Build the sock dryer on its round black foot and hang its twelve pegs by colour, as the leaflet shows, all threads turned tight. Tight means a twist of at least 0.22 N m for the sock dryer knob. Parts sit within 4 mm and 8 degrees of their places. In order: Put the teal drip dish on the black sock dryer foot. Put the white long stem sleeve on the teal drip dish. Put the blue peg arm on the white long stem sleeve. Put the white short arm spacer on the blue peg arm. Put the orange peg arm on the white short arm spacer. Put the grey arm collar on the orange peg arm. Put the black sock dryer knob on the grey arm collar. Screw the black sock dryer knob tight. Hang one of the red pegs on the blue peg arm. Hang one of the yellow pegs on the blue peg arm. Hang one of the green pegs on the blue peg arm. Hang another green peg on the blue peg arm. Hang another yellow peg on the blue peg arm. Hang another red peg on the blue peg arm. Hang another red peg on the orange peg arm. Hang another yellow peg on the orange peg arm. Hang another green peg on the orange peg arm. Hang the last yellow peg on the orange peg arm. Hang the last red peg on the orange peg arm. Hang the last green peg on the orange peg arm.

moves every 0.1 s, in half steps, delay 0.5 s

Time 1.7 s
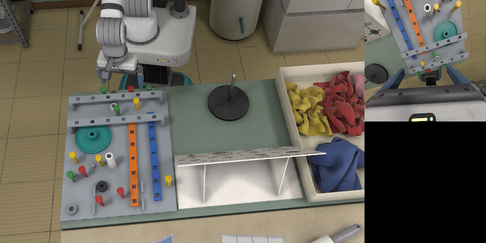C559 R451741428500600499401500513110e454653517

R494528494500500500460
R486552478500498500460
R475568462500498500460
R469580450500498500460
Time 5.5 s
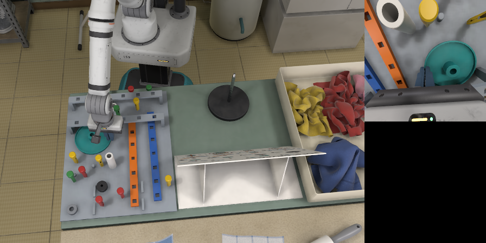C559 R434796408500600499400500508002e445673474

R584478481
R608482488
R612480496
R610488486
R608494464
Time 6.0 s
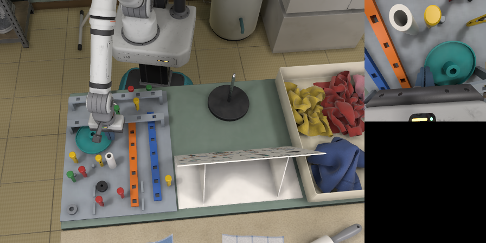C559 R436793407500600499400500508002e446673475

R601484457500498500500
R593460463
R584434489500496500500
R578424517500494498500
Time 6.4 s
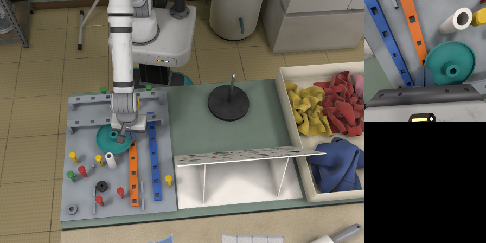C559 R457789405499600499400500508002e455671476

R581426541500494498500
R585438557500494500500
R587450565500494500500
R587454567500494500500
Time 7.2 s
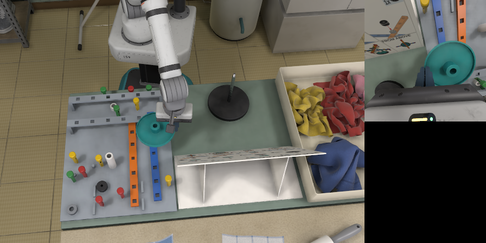C559 R495770405499600499400500503002e470668483

R591448557500494500500
R593448555500494500500
R593452557
R595458561502496498500
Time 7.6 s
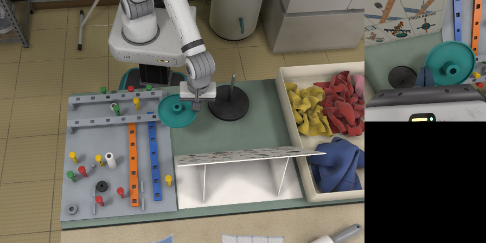C559 R513761419499600499400499499002e475663494

R595470565502494498500
R593480567500494500500
R585490565500496500500
R573496559500496500500
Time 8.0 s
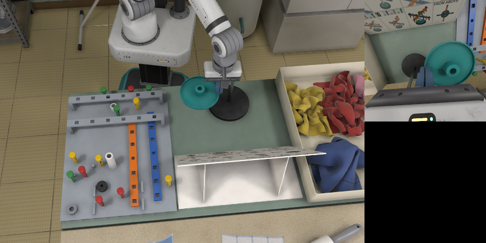C559 R531751431499600499400499495002e479661501

R549508539
R524516520
R508514506
hold
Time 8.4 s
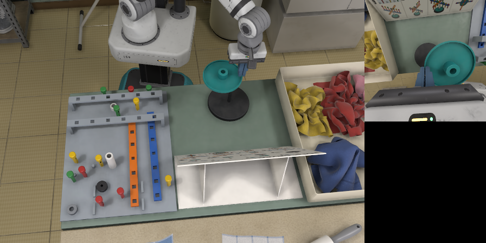C559 R548745442500600499400500492002e485662506

R500500502
hold
hold
hold
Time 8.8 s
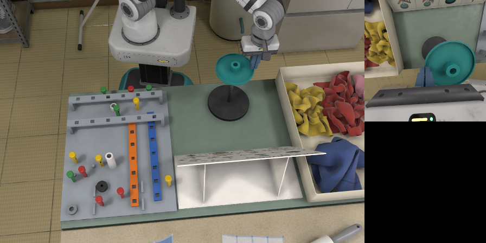C559 R559747451500600499400499491002e490663507

hold
R500508496500500502500
R500518492500500504500
R502524492
R500522496500500502500
R500522500
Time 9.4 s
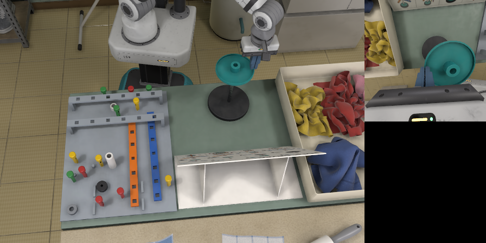C559 R559747451500600499400500491002e490663507

R500524500
R500526500
R498530500
R500546500
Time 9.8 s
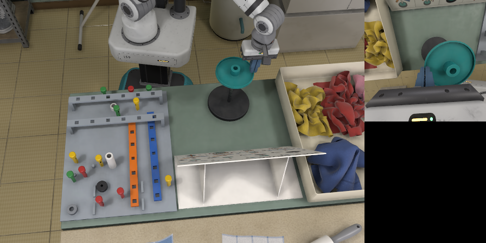C559 R560751450498600499400498491002e492664506

R500562500
R500574502
R500574500
R500576500
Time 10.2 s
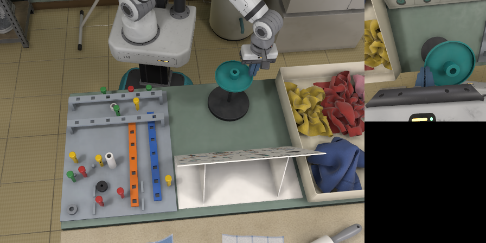C559 R560755450498600499400498491002e493665505

R500576500
R500576502
R500572502
R500562500
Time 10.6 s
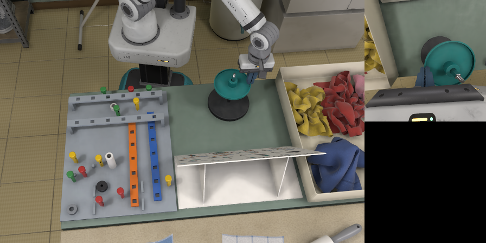C559 R560769450498600499400498491002e496667502

R500546500
R500530500
R498518500
R500510500
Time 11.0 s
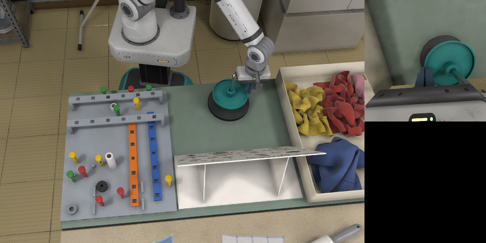C559 R560783450498600499400498491002e501672498

hold
hold
R500500500500500500513
hold
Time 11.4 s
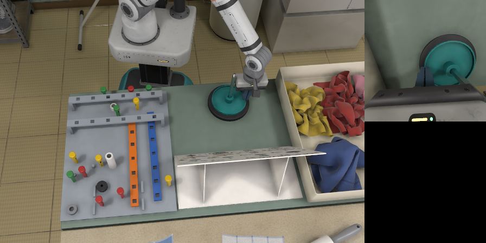C559 R560794450498600499400498491002e505676495

hold
hold
hold
hold
hold
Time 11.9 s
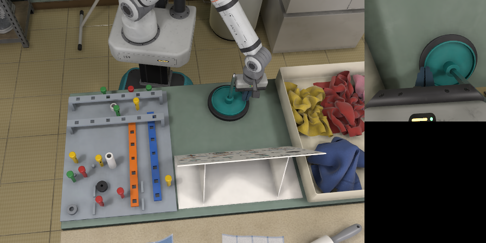C559 R560794450498600499400498491002e506676495

hold
R500492500
R502480502
R510462502
R520444504
R524418502
R518398500
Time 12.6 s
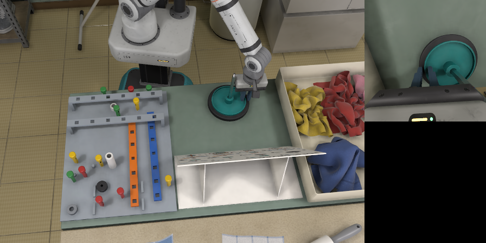C559 R560794450498600499400498491015e506676495

R500386494
R482386488
R470388484
R462390483500496502500
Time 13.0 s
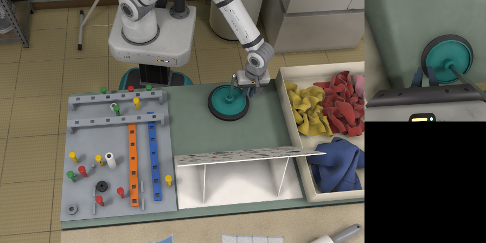C559 R562788450498600499400498491015e504674497

R448402475500492502500
R432420465500488500527
R413452455502484500500
R403482449500478500500
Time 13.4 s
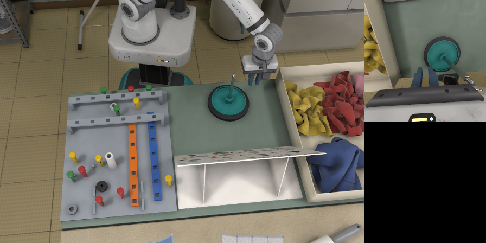C559 R562766449498600499400498491015e497668502

R399512447500474500500
R399530447500474500500
R399538447500474500500
R401538447500474500500
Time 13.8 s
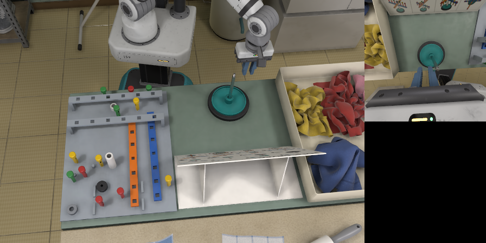C559 R552746444498600499401498486017e487662505

R399536447500474500500
R399534445500474502500
R401534445498474502500
R401532445498474500500
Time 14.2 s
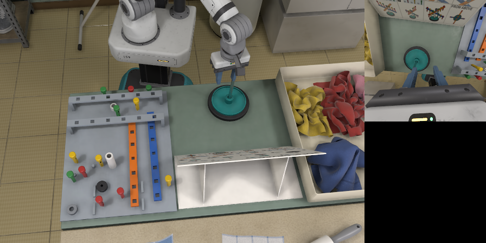C559 R532746434499600499405499470042e479660505

R399530445500474500500
R399528441500474500500
R401526441500474500500
R401524441500474500500
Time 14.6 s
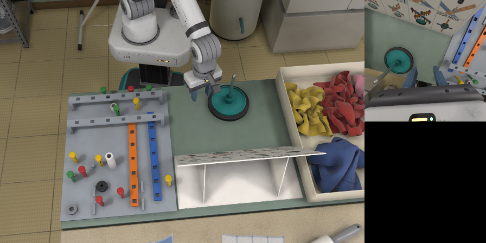C559 R514753424499600499411499455042e473660500

R399522441500474500500
R401522439500474500500
R401518439498476500500
R399516439498476502500
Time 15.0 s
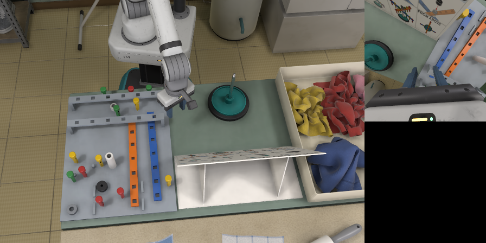C559 R491760412500600499422499437042e467662493

R399516441500474502500
R399514443500474500500
R407508449500476500500
R417504459500480500500
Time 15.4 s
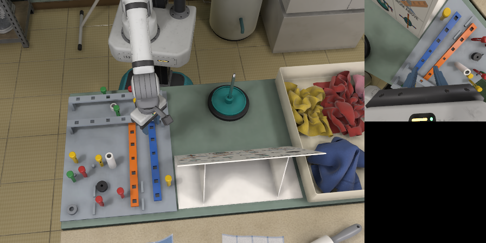C559 R471765400500600499435500424042e461667484

R448512475500488502500
R476520488498494502500
R496516496
R502506500500500500500
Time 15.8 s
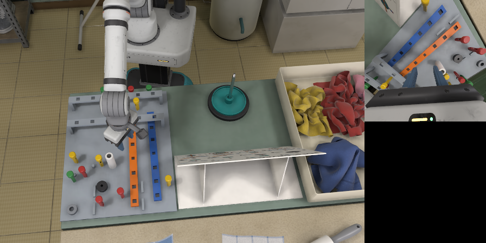C559 R450768388500600499450500413042e453673474

hold
hold
hold
hold
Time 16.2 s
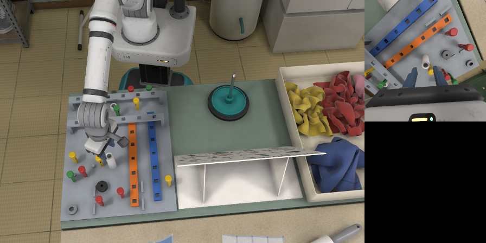C559 R438770382500600500458500409042e448678468

R498510500
R498522502
R498536502
R500540500
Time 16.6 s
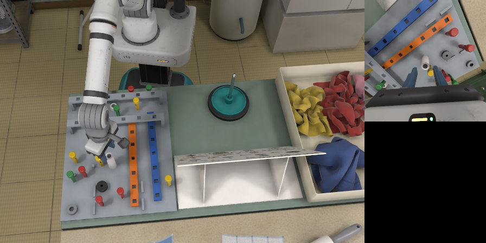C559 R438771382500600500459500409042e448679468

R500534500
R500524500
hold
R500504500
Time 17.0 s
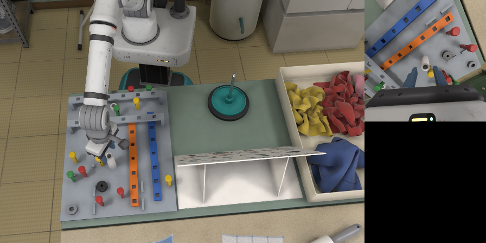C559 R438774382500600500459500409042e447679467

hold
R500500500498500500460
hold
hold
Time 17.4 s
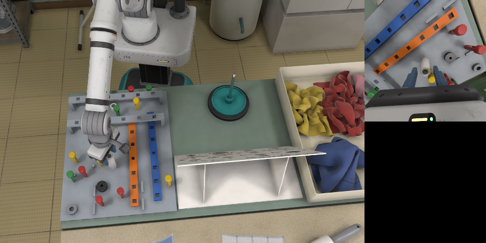C559 R438780382500600500459500409042e447681465

hold
hold
hold
hold
hold
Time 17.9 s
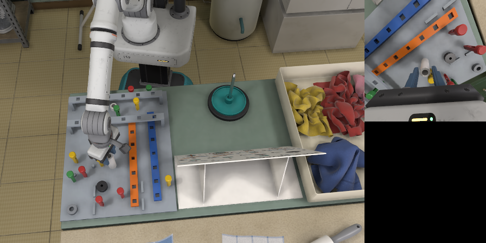C559 R438781382500600499459499409029e447681465

R500486500
R504470502
R516454506
R532448514
R558448531502500500500
R579452547
R591456557
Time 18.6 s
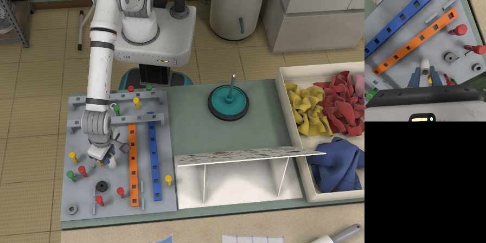C559 R438780382500600499459499409025e447681465

R593460559
R591462561
R591462561
R593462561
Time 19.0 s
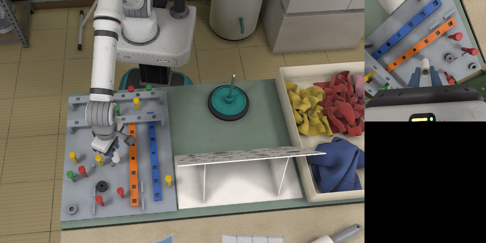C559 R442772383500600499459499409025e450676471

R593462559
R593462557
R593460557
R593460557
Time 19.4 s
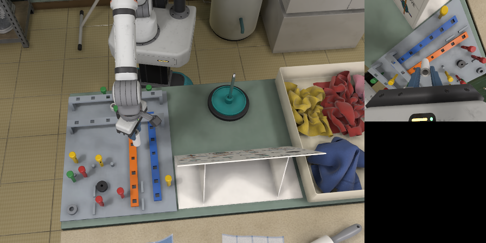C559 R460763395499600499459499409025e458667482

R593458555
R593458553
R595460553500500498500
R595458553
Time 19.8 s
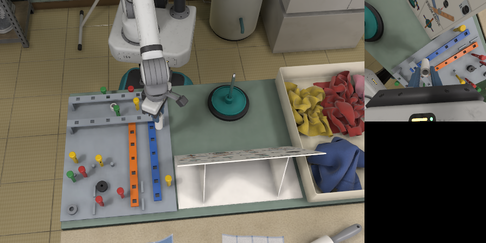C559 R482755408499600499459499409025e464662493

R595458553
R595458553500500500500
R593462555
R591464559
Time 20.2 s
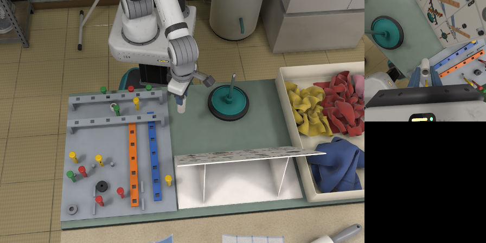C559 R501746419500600499459499409025e468659502

R587466563
R579472561
R567480555
R542496535
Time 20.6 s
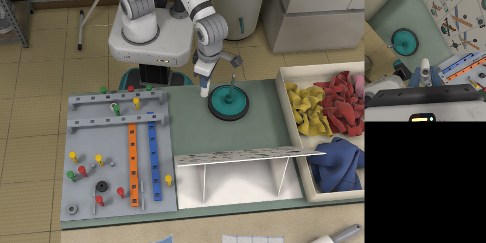C559 R518739429500600499459499409025e472658507

R520510518
R506512506
hold
hold
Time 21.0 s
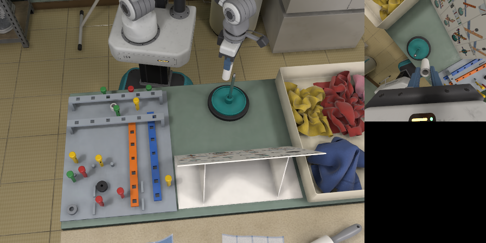C559 R538731442500600498458498409025e476658511

hold
hold
hold
hold
